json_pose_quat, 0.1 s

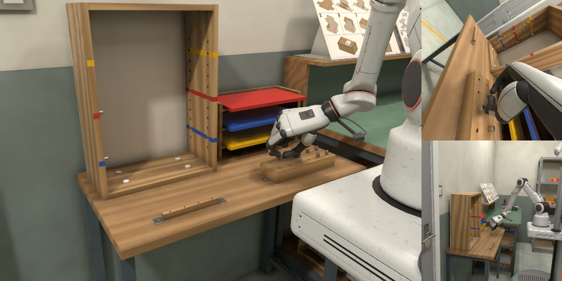R 575 -158 50, 47 4 -88, 33 92 22, 0, tips 24 53 155, 26 80 157, 9 62 100, -14 58 89, -30 56 81. Base. Camera -181 561 480, 80 -49 -35, -52 -85 0
{"arm": {"position": [0.575, -0.158, 0.050], "rotation": [0.234, 0.193, 0.950, 0.068], "gripper": 0.000, "thumb": [0.024, 0.053, 0.155], "index": [0.026, 0.080, 0.157], "middle": [0.009, 0.062, 0.100], "ring": [-0.014, 0.058, 0.089], "little": [-0.030, 0.056, 0.081]}, "base": [0.000, 0.000, 0.000]}

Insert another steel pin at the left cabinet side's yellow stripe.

{"arm": {"position": [0.575, -0.158, 0.054], "thumb": [0.024, 0.054, 0.154], "index": [0.026, 0.078, 0.156], "little": [-0.030, 0.056, 0.080]}}
